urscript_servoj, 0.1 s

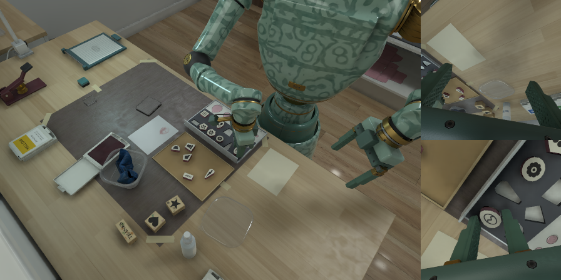R joints 50 19 -55 103 97 -138 -14, 445 -85 28, 1 0 -100, -80 -60 -1, 30. L joints 81 61 -71 123 108 -85 24, 467 196 177, 21 -36 -91, 86 50 0, 100. Torso joints 271. Base. Camera 951 60 753, -54 -26 -80, -46 89 2
servoj([0.8708, 0.3314, -0.9670, 1.7945, 1.6896, -2.4104, -0.2387]) # right
rq_move(185) # right
servoj([1.4123, 1.0702, -1.2462, 2.1386, 1.8809, -1.4853, 0.4205]) # left
rq_move(23) # left
set_torso([0.271])
set_base([0.000, 0.000, 0.0000])

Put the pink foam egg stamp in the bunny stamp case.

servoj([0.8769, 0.3354, -0.9704, 1.8018, 1.7015, -2.4148, -0.2281]) # right
rq_move(164) # right
set_base([0.000, 0.000, -0.0002])
